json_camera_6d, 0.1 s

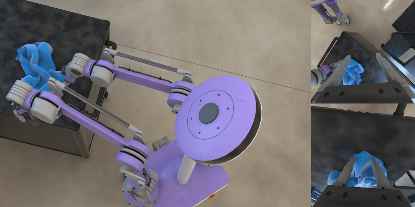R -392 -105 1773, -43 18 88, -22 93 -30, 50. L -454 37 1530, -10 28 95, -84 49 -24, 80. Camera 2676, 10 -28 -95
{"right": {"position": [-0.392, -0.105, 1.773], "rotation": [0.875, 0.325, 0.357, -0.222, 0.928, -0.301], "gripper": 0.050}, "left": {"position": [-0.454, 0.037, 1.530], "rotation": [0.531, 0.827, -0.186, -0.841, 0.487, -0.236], "gripper": 0.080}}

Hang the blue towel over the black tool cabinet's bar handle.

{"right": {"position": [-0.393, -0.104, 1.776], "rotation": [0.876, 0.325, 0.357, -0.222, 0.928, -0.300], "gripper": 0.050}, "left": {"position": [-0.454, 0.037, 1.530], "rotation": [0.531, 0.827, -0.186, -0.841, 0.487, -0.236], "gripper": 0.080}}
